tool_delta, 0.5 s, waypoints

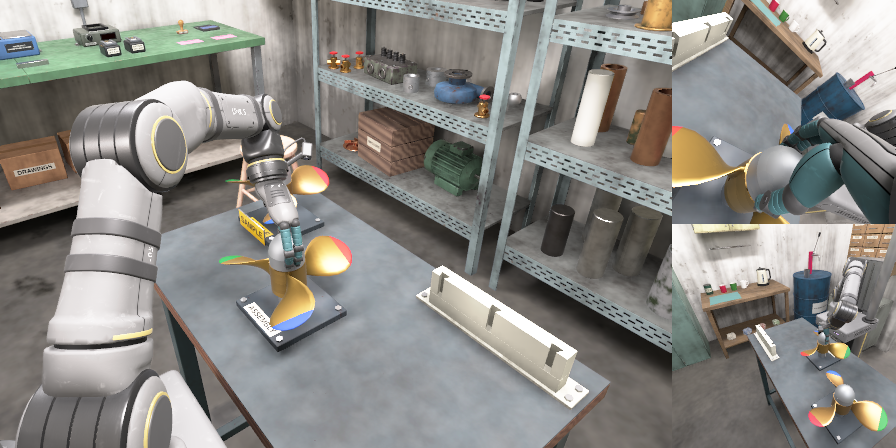R -81 460 649, 1 100 0, 31 0 -95, 50, tips 12 7 105, 19 69 105, 4 70 105. Base. Camera 589, 0 53 85, 100 1 0

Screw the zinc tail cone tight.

R498501500500500514485t509532493i498480496m500488498 B500500500
